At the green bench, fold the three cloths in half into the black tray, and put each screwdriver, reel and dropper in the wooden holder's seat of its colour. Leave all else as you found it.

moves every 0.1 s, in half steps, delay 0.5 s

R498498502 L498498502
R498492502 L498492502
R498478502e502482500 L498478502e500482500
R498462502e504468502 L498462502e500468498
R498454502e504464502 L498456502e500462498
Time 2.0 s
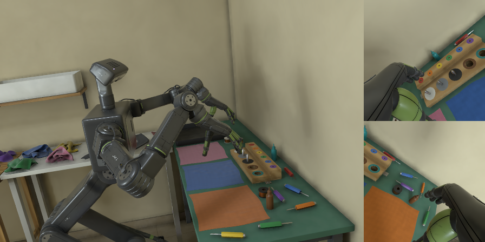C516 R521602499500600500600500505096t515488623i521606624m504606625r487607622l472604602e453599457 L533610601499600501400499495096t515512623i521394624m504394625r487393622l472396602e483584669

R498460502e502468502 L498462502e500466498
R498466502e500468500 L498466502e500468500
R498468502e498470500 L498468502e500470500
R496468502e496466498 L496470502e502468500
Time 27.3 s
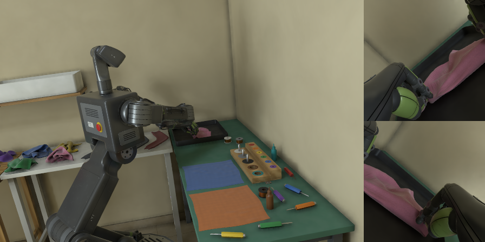C516 R498653693545589510585454524000t511554617i520540621m504561623r488553619l473550609e491598619 L492654738545589499411545503000t510453619i522453625m504441624r489458619l472451610e395580712

hold
hold
hold
hold
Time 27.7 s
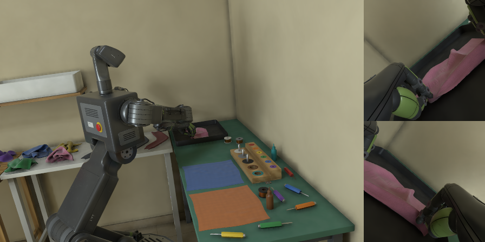C516 R494655693545589510586454524000t511554617i520540621m504561623r488553619l473550609e489600620 L489656737545589499411545503000t510453619i522453624m504441624r489458619l472451610e391581713

R502498496 L500496496
R502498494 L502496496
hold
L500498496
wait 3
R500496496t508514492i499490494m500497499r500501501l499502500 L500496498t509480490i497518491m500505498r499497501l500498500
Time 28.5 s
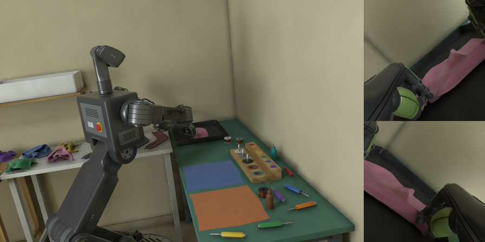C516 R494655693545589510586454524000t511554617i520540621m504561623r488553619l473550609e489600620 L489656737545589499411545503000t510453619i522453625m504441624r489458619l472451610e391581713

Rt506496501i500506501m500502500r499509502l498509501 L498494498t506497499i499500499m500498500r498488502l499491501
R498494496t504475507i501525504m500509502r499513502l498517501 L498494498502500498500t505518504i500482501m500490501r499479503l499480501
Rt503468507i502529504m500511502r500516501l500518500 L498494498t505526505i500476501m500488501r499477502l500479500
R496494498i501526504r500511500 L498494496t507529505i499476500m500490501r500486500l501486499
Rt502486503i500513501r500507500l501508499 Lt502513502i499488500r500490499l502493499
R498494498t501495501l501505499 L498496498t500503501i500497500r500494500l501497499
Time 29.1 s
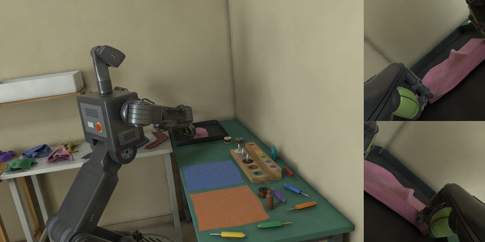C516 R494655692545589510586454524000t511554617i520541622m504561623r488554620l472551609e490600620 L489656737545589499411545503000t510453619i521453625m504440624r488456620l472449610e391581713

Rt501499500 L496496498
R498496496 L496494498t499500500
R498496496 L498494498
hold
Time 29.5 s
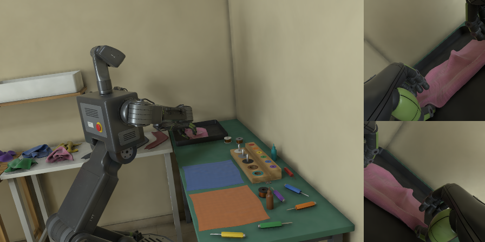C516 R494654692545589510586454524032t514524624i521569625m504572625r488571621l472571610e490599620 L489655737546589500411546504035t516479624i521428625m504428625r487432622l472427610e390581713

R500496498
Lm500501500
hold
hold
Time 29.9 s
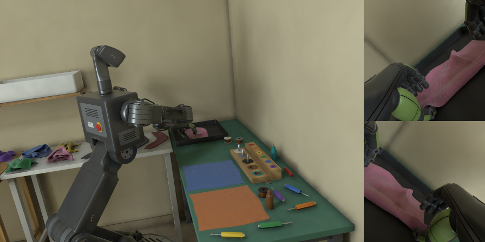C516 R494654692545589510586454524035t515522624i521572626m504572625r488573622l472575609e490599620 L488654737546589500411546504037t515479625i521427625m504427625r487427622l472425609e390581714

R498494496 L498494498
R496488496 L496488498
R494480496 L494480498
R492474494 L492474496
R490468494 L490466496
R490464494 L490460496
R494460492500500502500 L494456496500500502500
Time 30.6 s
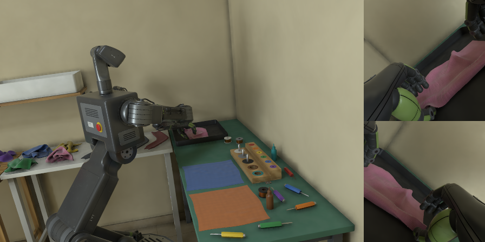C516 R493653692545589510586454524035t515522624i521572626m504572625r488573622l472575609e490599620 L488653737546589500411546504036t515479624i521428625m504428625r487427622l472425609e389580714

R502456488e516482494 L500454494500500504500
R512452484500502504500e522480490 L510450490500500506500
R518450480498502508500e528478484 L520448488498502506500
R524444480498500508500e534466480 L526444488498500508500
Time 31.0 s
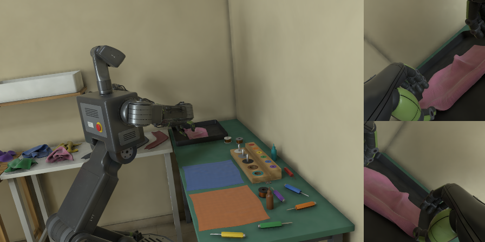C516 R491647692545589510585454524035t515522624i521572626m504572625r488573622l472575609e491596621 L486648737546589500411546504036t515479624i521428625m504428625r487427622l472425609e386576714

R530442478500500508500e534442484 L526442486500500508500
R526448478500500508500e528438486 L524446486500500508500
R522456482498500506500e522448484 L520454488500500508500e528462482
R516468488498500504500e514460488 L516466492e518480490
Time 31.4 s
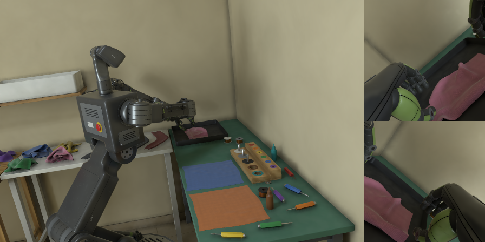C516 R492638689543590510587456523035t515522624i521572626m504572625r488573622l472575609e494592619 L487638736543590499410543503036t515479624i521428625m504428625r487427622l472425609e386567714

R510480492e508474494 L508482496500500502500e510492494
R504490496500502502500e502488498 L504490496e506498496
R500496496
L500496496
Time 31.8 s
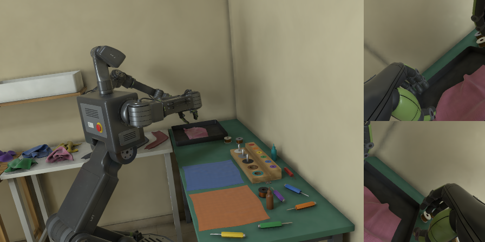C516 R498626685537592509589462524035t515522624i521572626m504572625r488573622l472575609e502581615 L492626734538593498408538503036t515479624i521428625m504428625r487427622l472425609e393555710

hold
B501499500
B507494500
B517486500
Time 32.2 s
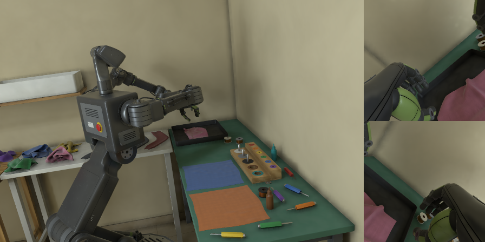C516 R500623684535593508590464524035t515522624i521572626m504572625r488573622l472575609e504575613 L494623733536593498407536503036t515479624i521428625m504428625r487427622l472425609e395552708

B524481500
B521482500
B511490500
hold
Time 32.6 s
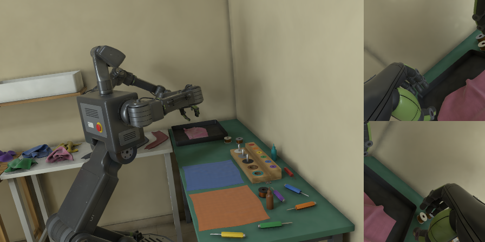C516 R500622684536593508590463524035t515522624i521572626m504572625r488573622l472575609e504575613 L494623733536593498407537503036t515479624i521428625m504428625r487427622l472425609e395552708

hold
hold
hold
hold
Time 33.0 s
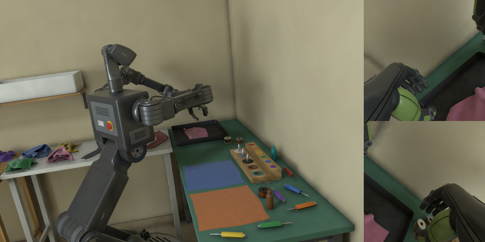C516 R514624685535593508590464524035t515522624i521572626m504572625r488573622l472575609e515575614 L508624734535593498407536503036t515479624i521428625m504428625r487427622l472425609e407552709

hold
hold
hold
hold
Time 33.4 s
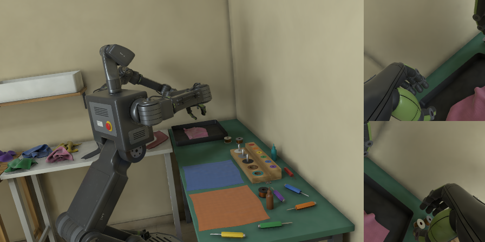C516 R510622685536593509590463524035t515522624i521572626m504572625r488573622l472575609e515574614 L504622734537593499407537503036t515479624i521428625m504428625r487427622l472425609e406551709

R500502500500498502500t500503500i500497499m500497500r500497500l500497500
R504510502498494504500t501507499i500495499m500499500e504492496 Le504504500
R508522504494488508500t500502500i500498500m500498500e506486494
R506528508494482512500t501509498i500496499m500498499e510494490
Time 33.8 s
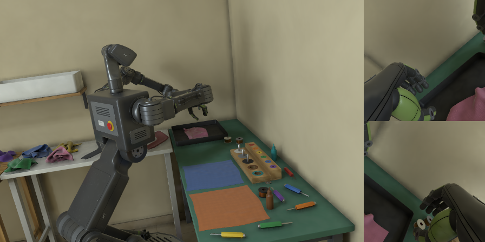C516 R512623685535593508590464524035t515522624i521572626m504572625r488573622l472575609e516575614 L506623734536593498407536503036t515479624i521428625m504428625r487427622l472425609e407552709

R506536510492476514500t500498500i500501500m500501500e516508482
R508544512490474516500t500497501m500500501
R508542514490474518500i500502501m500500501
R508542514492474518500
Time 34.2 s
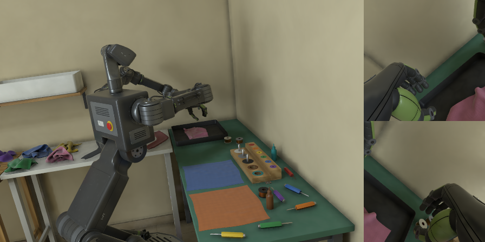C516 R511625686533594508590466527029t515526624i521568625m504570625r488570622l472572609e516574614 L506623734536593498407536503036t515479624i521428625m504428625r487427622l472425609e407552709

R508546514492472518500
R508544514490474516500
R506538512492476516500e506532490
R504534510494480514500e504530492
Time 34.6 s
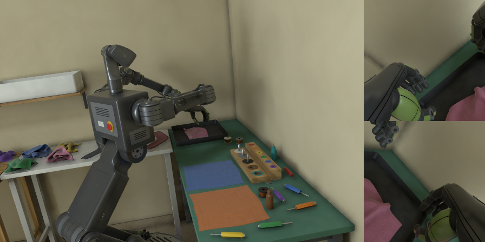C516 R512634689521598507587478545029t515525624i521569625m504570625r488570621l472572609e519575610 L505623734536593498407536503036t515479624i521428625m504428625r487427622l472425609e406552709

R504522506496486508500e500518498
R500512504498490504500e498510502
Re500506498
R500500498500500502500
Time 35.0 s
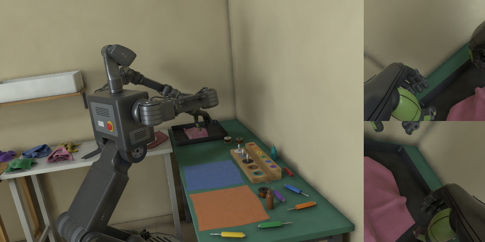C516 R513644692507600503577493563030t515524625i521569625m504570625r488570621l472572609e522579607 L506623734536593498407536503036t515479624i521428625m504428625r487427622l472425609e406552709

hold
R500498498500500500500
hold
L504498498502498498500
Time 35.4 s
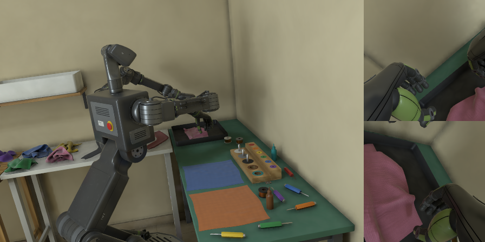C516 R514649694501600500571499571030t515524625i521569625m504570625r488570621l472572609e522583606 L506623734536593498407536503036t515479624i521428625m504428625r487427622l472425609e406552709

L516496500502494496500
L532496502504490494500
L544496506506484490500
L550498509508476490500
L552502511506468492500
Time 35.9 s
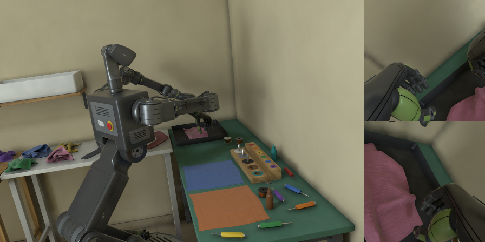C516 R514649694500600500571500570030t515524625i521569625m504570625r488570621l472572609e522584606 L506623734537593499407537503036t515479624i521428625m504428625r487427622l472425609e406552709

L546508512504466496500
L536520512500462500500e528550498
L524530506496460508500e526556498
L508544498490462516500e522558496
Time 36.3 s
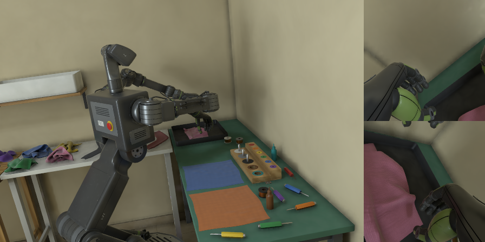C516 R514649694500600500571500570030t515524625i521569625m504570625r488570621l472572609e522584606 L514623736541591506409542495036t515479624i521428625m504428625r487427622l472425609e409555710

L496550490486466522500e524550492
L484556480482470526500e522548492
L478554470480476526500e520548492
L474550466480484526500e514542492
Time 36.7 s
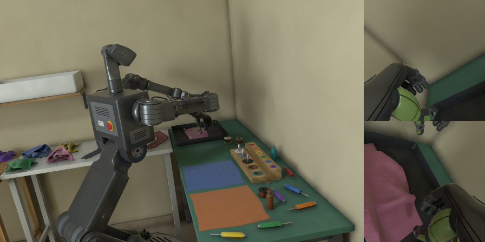C516 R514649694500600500571500570030t515524625i521569625m504570625r488570621l472572609e522584606 L523627740539591518414542471036t515479624i521428625m504428625r487427622l472425609e414563709

L474540466480490524500e514532492
L480528472484492518500e512522492
L486518480490496512500e508516494
hold
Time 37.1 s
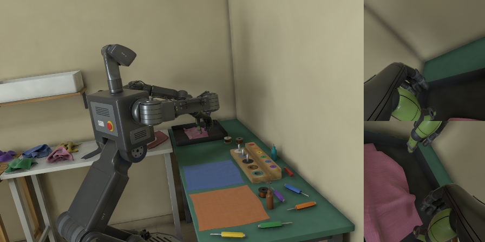C516 R514649694500600500571500570030t515524625i521569625m504570625r488570621l472572609e522584606 L521639737518598513418522447036t515479624i521428625m504428625r487427622l472425609e419574708

hold
hold
R498494492500498500500 L498498498t500499500r500503500l500504500
R496492486500496500500 L498498496t501489498i500506499m500502500
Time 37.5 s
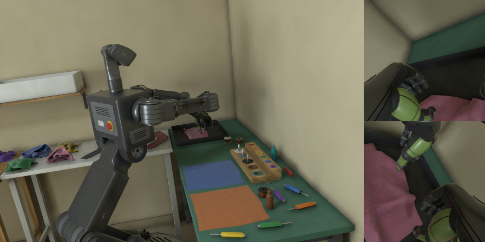C516 R514649694500600500571500570030t515524625i521569625m504570625r488570621l472572609e522584606 L515648730501600501421501439036t515479624i521428625m504428625r487427622l472425609e421581707

R496486476500492500500 L498498496t500496500i500504500m500503500r500503500
R496480466500488500500 L498498496t501488498i500507499m500504500
R494476458500486500500 L498500496t500503500i500499500m500499500
R492474454498484500500 L498502494t499504501m500500501
R492476452498484502500 L498506494t499506501
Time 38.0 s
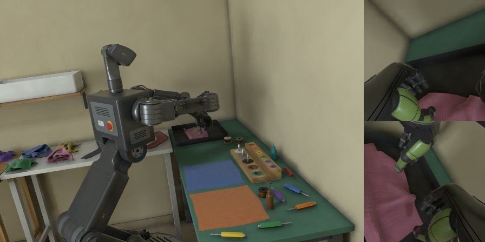C516 R514648694500600500571500571030t515524625i521569625m504570625r488570621l472572609e522583605 L515648729500600500421500439036t515479624i521428625m504428625r487428622l472426609e421582707

R491480450500484502500 L496510494i500500501m500501500
R493486448500484500500 L496514492
R493490448498484500500 L498518492
R496492452498486502500 L498520492500500502500
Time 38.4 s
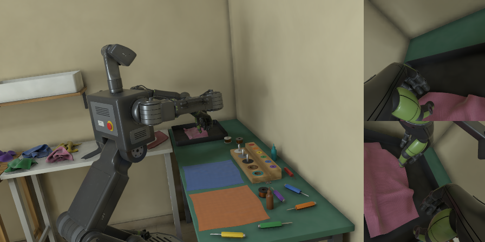C516 R513645687500600501565499576030t515524625i521569625m504570625r488570621l472572609e527581599 L515648729500600500421500439022t516469623i521434625m504431625r487431622l472429609e421582707

R496494458500488502500 L498518492
R496496470500492500500 L498512494
R498498482498496500500 L498506496
R498498492498498500500
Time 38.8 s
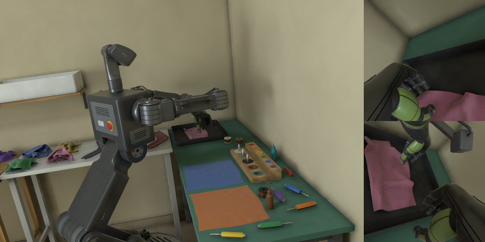C516 R511640676500600501554499584030t515524625i521569625m504569625r488570621l472572609e532578588 L514651728500600500421500439029t515475624i521431626m504431625r487431622l472429609e421583707

hold
L498498498
hold
hold
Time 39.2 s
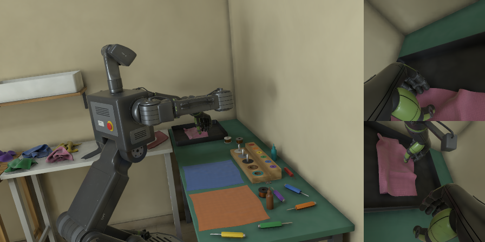C516 R510639668500600501547499588030t515524625i521569625m504569625r488570621l472572609e535577579 L514655726499600500421499439029t515475624i521432626m504431625r487431622l472429609e421585706

hold
hold
R498498500
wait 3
L498500498
L498502498
L498504498
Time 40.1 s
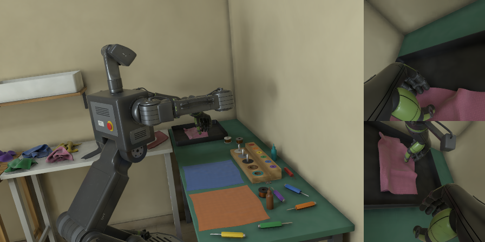C516 R510639667500600500546500589030t515524625i521569625m504569625r488570621l472572609e536576579 L514656726499600500421499439029t515475624i521432626m504431625r487431622l472429609e421586706

L498504500
L498502500
L498502498
L500502498
L500502498
L498504498
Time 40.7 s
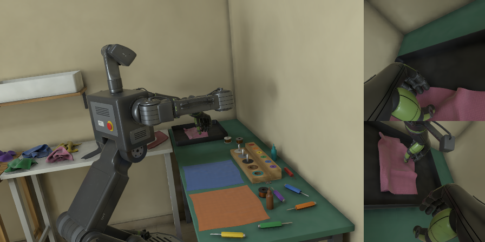C516 R510639667500600500546500589030t515524625i521569625m504569625r488570621l472572609e536576579 L514656726499600500421499439029t515475624i521432626m504431625r487431622l472429609e422586706

hold
L496506498i500499499
hold
hold
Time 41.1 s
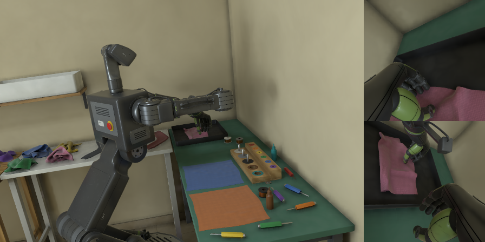C516 R510639667500600500546500589030t515524625i521569625m504569625r488570621l472572609e536576579 L514658726499600500421499439029t515475624i521432626m504431625r487431622l472429609e422587706

Li500499500
Lt501497500i500500501m500501500r500505500l500505500
Lt501492499i500503500m500502500
Lt502486497i500506499m500504499
Lt501489498i500506499r500503500l500502500
Lt500496500i500503500r500503500l500503500
Lt499503501
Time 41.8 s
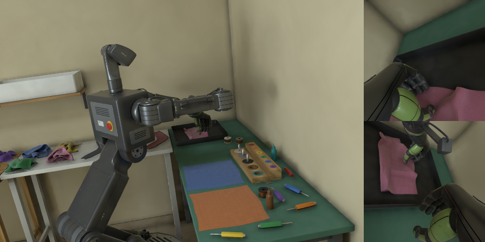C516 R510639667500600500546500589030t515524625i521569625m504569625r488570621l472572609e536576579 L514658726499600500421499439029t514475624i521431625m504431625r487431622l472429609e422587705

Li500499501m500501501r500503500l500503500
Lt500504501
Lt500503501
Lm500501500r500501500l500501500
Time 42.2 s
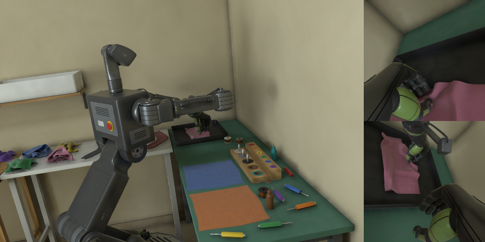C516 R510639667500600500546500589030t515524625i521569625m504569625r488570621l472572609e536576579 L514658726500600500421500439012t516463622i521437624m504435624r487437622l472434609e422587705

Lt500502501l500501500
Lt500498500i500501500m500502500r500501500
Lt501485495i500508498m500505499l500501500
Lt503472488i499516495m500509497r500501500
Lt504468483i499518493m500510496r500502500l500502500
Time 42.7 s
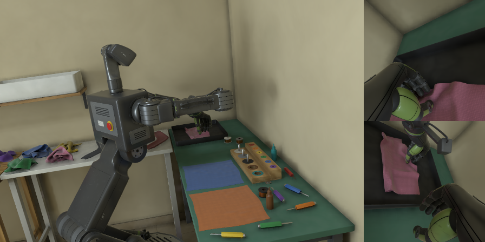C516 R510639667500600500546500589030t515524625i521569625m504569625r488570621l472572609e536576579 L514658726500600500421500439015t515467623i521437625m504437625r487441622l472438609e422587705

Li499516493m500508497r500502500l500502500
L496504500m501508497r500502500l500503500
Lt505476486i500518492m501508497r500502500
Lt505476486r500502500l500502500
Lt504475486i499519492m501509496r500502500
Lr500502500l500502500
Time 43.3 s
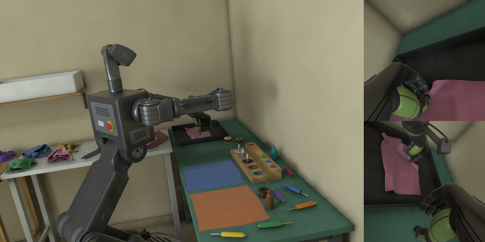C516 R510639667500600500546500589030t515524625i521569625m504569625r488570621l472572609e536576579 L514658726500600500421500439000t515454619i520443624m504443623r487442622l472440609e422587705

L498506498m500509496
L498506498t503475485i496520492r500501500
Lm500510496r500501500
Lt502474485r500501500l501501500
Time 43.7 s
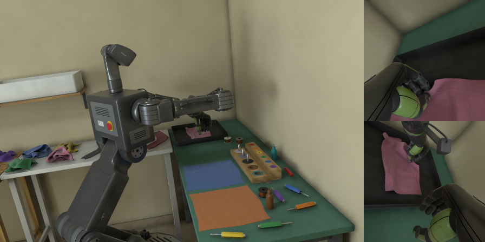C516 R510639667500600500546500589030t515524625i521569625m504569625r488570621l472572609e536576579 L514658726500600500421500439000t517453619i524443624m504444624r487445622l472443609e422587705

L496504496i490516493m501510496r500502500l501502500
Lt501473484
Li492518492
Li495521490m502510495r500501500l500501500
hold
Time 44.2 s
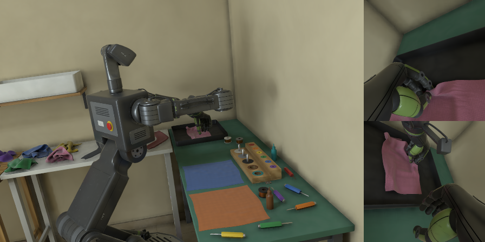C516 R510639667500600500546500589030t515524625i521569625m504569625r488570621l472572609e536576579 L514658726500600500421500439000t519452620i530446624m503445624r487447622l472445609e422587705

Lt503474484i493520491m501511495r500501500
Ll500501500
Li495522490
hold
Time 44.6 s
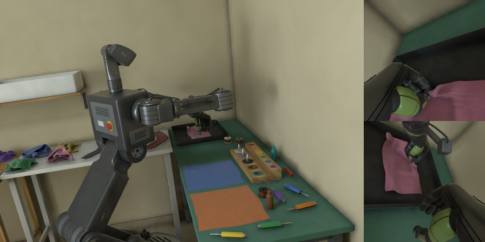C516 R510639667500600500546500589030t515524625i521569625m504569625r488570621l472572609e536576579 L514658726500600500421500439000t517451620i525443625m503446624r487449622l473447609e422587705

Li496523490r500501500
Lt504473484
Lm502511495
L494504502t505473483i497524489m502512495l500501500
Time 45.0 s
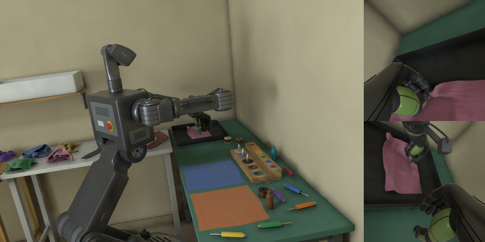C516 R510639667500600500546500589030t515524625i521569625m504569625r488570621l472572609e536576579 L514658726500600500421500439000t516450620i523443625m503446625r487450622l473448609e422587705

L494500504
L496494504500498502500r500501500
L496484502t505472483m503512494l500501500
R498498498 L498472502i497525488
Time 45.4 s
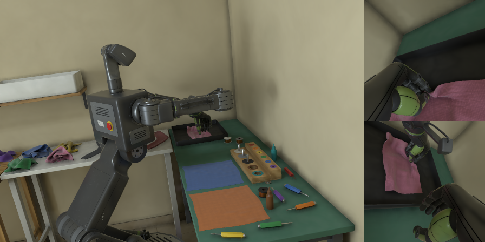C516 R510639667500600500546500589030t515524625i521569625m504569625r488570621l472572609e536576579 L514658726500600500421500439000t515450620i522442626m502446625r487450622l473448609e422587705

L500466502
L502462502
L504458502t505472482i497526488
L504454502
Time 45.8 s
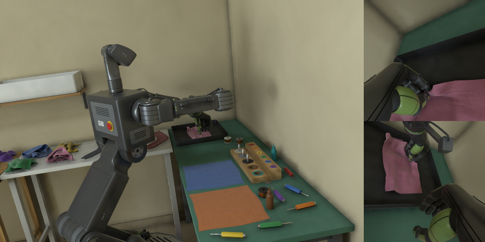C516 R510639667500600500546500589030t515524625i521569625m504569625r488570621l472572609e536576579 L514656727499600500421499439000t516450620i523442626m502446626r487451622l473449609e422586706

L504456502
L506458502m501513493
L504466502
L502476502
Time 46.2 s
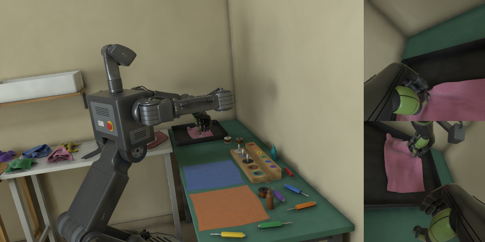C516 R510639667500600500546500589030t515524625i521569625m504569625r488570621l472572609e536576579 L515650727499600500421499438000t516450621i522441626m503446626r487451622l473450609e421583706

L502484500
L500492498
hold
hold
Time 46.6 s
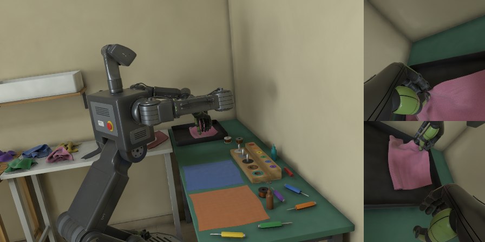C516 R510639667500600500546500589030t515524625i521569625m504569625r488570621l472572609e536576579 L516641728499600500421499439000t517450621i523441626m503446626r487451622l473450609e422579706

hold
hold
hold
hold
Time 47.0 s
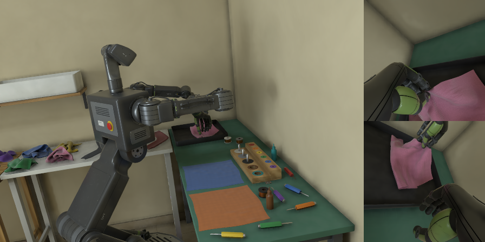C516 R510639667500600500546500589030t515524625i521569625m504569625r488570621l472572609e536576579 L517638728499600500421499439000t517450621i523441626m503447626r487451622l473450609e422577706

hold
L498492496
L498482494
L500466490502500498500
L500452486
L500442482502500496500
L500436482502500496500
L502434482502500498500
